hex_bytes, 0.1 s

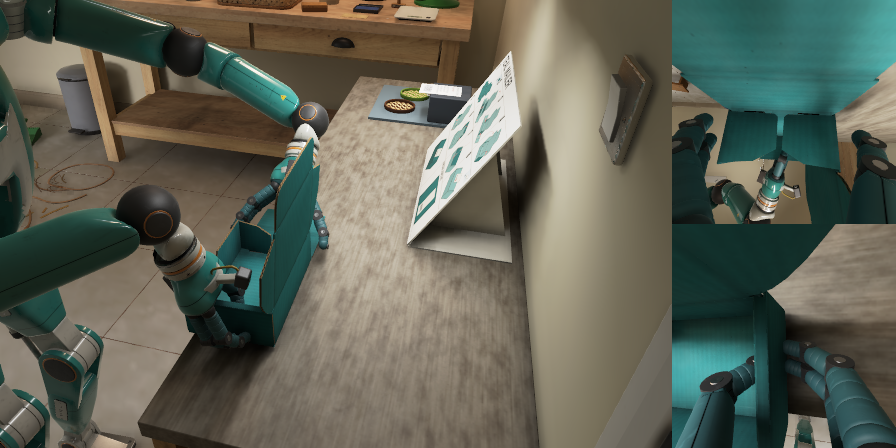R -130 559 530, 36 93 9, -19 17 -97, 4, tips 0 -15 144, 12 6 145, -12 6 144. L -89 547 756, -21 63 -75, 96 0 -27, 126, tips 0 83 141, 12 -82 142, -12 -82 142. Base. Camera 1383, 1 57 82, 100 -2 0

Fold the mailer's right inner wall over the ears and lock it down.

800800800800800800FFF8008008008008008008008008008317FC7BD7D38177DB003800800800800800800800800800800800800
